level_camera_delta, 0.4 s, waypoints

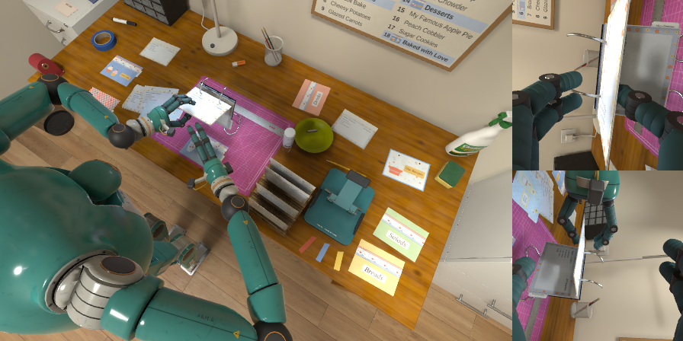R -178 664 329, -49 15 86, 3 -98 19, 119, tips 0 -69 146, 12 67 147, -12 67 147. L -235 719 494, 71 32 63, -14 94 -31, 28, tips 0 23 145, 12 -22 146, -12 -22 146. Base. Camera 948, -1 94 35, 100 1 0

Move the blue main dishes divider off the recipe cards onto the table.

R500500500500500500501t500500500i500500500m500500500 L505610519535501483502t500501500i500499500m500499500 B500500500
